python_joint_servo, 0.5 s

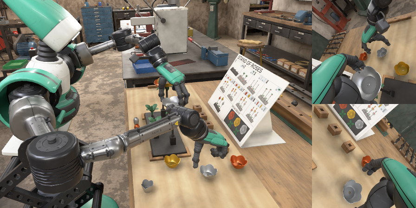R joints 96 69 -87 101 80 -51 13, 585 -283 85, 1 0 -100, 93 37 1, 87, tips 15 -4 124, 24 98 125, 6 97 125, -10 40 66, -21 39 60. L joints 115 20 -87 98 82 -64 36, 498 -107 216, 2 0 -100, -69 73 -1, 69, tips 15 -4 124, 24 -89 125, 6 -88 125, -10 -42 59, -21 -40 54. Torso joints 188. Base. Camera 360 -895 598, 9 89 -44, 99 -12 -4
right.servo_j([1.678, 1.206, -1.524, 1.762, 1.391, -0.899, 0.230])
right.gripper.move(0.087)
right.move_thumb(0.015, -0.004, 0.124)
right.move_index(0.024, 0.098, 0.125)
right.move_middle(0.006, 0.097, 0.125)
right.move_ring(-0.010, 0.040, 0.066)
right.move_little(-0.021, 0.039, 0.060)
left.servo_j([2.006, 0.351, -1.518, 1.706, 1.437, -1.123, 0.621])
left.gripper.move(0.069)
left.move_thumb(0.015, -0.004, 0.124)
left.move_index(0.024, -0.089, 0.125)
left.move_middle(0.006, -0.088, 0.125)
left.move_ring(-0.010, -0.042, 0.059)
left.move_little(-0.021, -0.040, 0.054)
torso.move(0.188)
base.move(0.000, 0.000, 0.000)

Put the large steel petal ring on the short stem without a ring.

right.servo_j([1.673, 1.203, -1.527, 1.759, 1.389, -0.894, 0.230])
right.move_thumb(0.015, -0.005, 0.124)
right.move_ring(-0.010, 0.040, 0.065)
right.move_little(-0.021, 0.040, 0.060)
left.servo_j([2.000, 0.355, -1.548, 1.715, 1.426, -1.094, 0.632])
left.gripper.move(0.055)
left.move_thumb(0.016, -0.010, 0.125)
left.move_index(0.023, -0.085, 0.125)
left.move_middle(0.006, -0.087, 0.125)
left.move_little(-0.021, -0.040, 0.053)
torso.move(0.190)
